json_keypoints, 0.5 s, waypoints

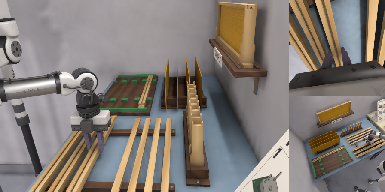R 607 -186 37, 0 0 -100, 100 0 0, 26. Base. Camera 872 -815 458, -14 92 -36, 99 12 -7
{"arm": {"points": [607.1, -185.7, 156.7, 584.0, -186.0, 36.7, 630.4, -186.1, 36.7]}, "base": [0.0, 0.0, 0.000]}

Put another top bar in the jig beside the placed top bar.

{"arm": {"points": [613.9, -96.5, 186.6, 603.4, -96.9, 66.6, 624.8, -97.0, 66.7]}}
